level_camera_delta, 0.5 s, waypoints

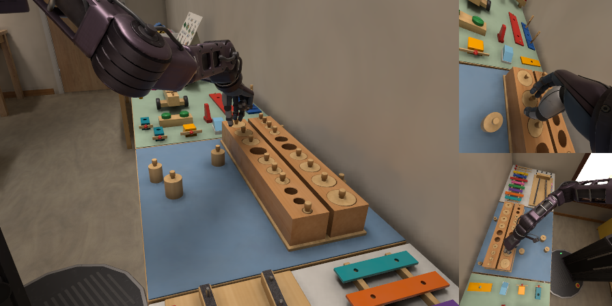R 11 310 804, 2 100 0, 44 -1 90, 28, tips 13 19 105, 20 60 105, 6 60 105, -9 34 52, -18 33 47. Base. Camera 423, 0 45 89, 100 1 0

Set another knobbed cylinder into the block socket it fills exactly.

R457538469500476503499t500500500i500500500m500499500r500500503l500500502 B500500500
